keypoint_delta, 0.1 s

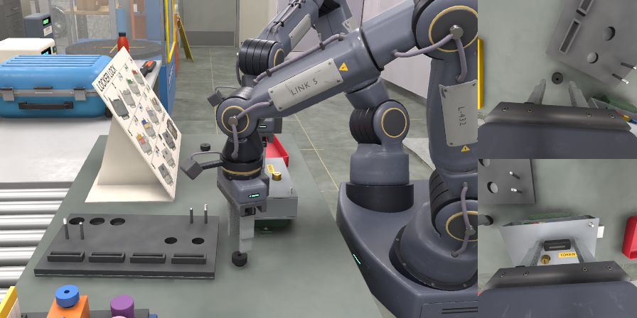R 44 403 923, 0 100 0, -7 0 100, 64. L 9 449 727, 0 100 0, -35 0 94, 46. Base. Camera 505, 1 39 92, 100 -2 0

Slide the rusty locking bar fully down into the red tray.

R500490500 L500500500 B500500500
